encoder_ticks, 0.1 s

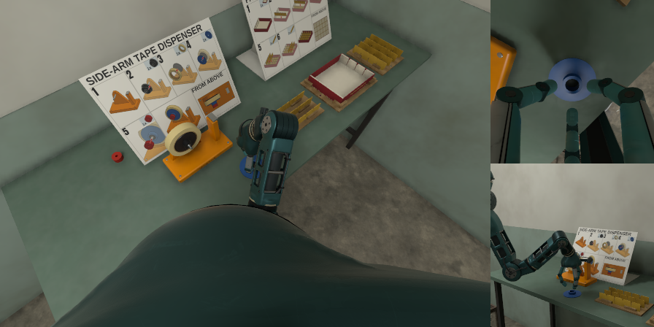R joints 25 15 115 34 -103 139, 454 -106 55, 0 0 -100, -85 -53 0, 49, tips 0 -33 152, 28 16 153, -28 16 153. Torso joints 629. Base. Camera 94 -12 706, 47 -9 -88, -18 -98 0
2328,2220,3356,2431,877,3631,49,0,-33,152,28,16,153,-28,16,153,629,0,0,2048

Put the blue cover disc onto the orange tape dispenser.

2328,2197,3325,2425,924,3599,49,0,-33,152,28,16,153,-28,16,153,629,0,0,2048
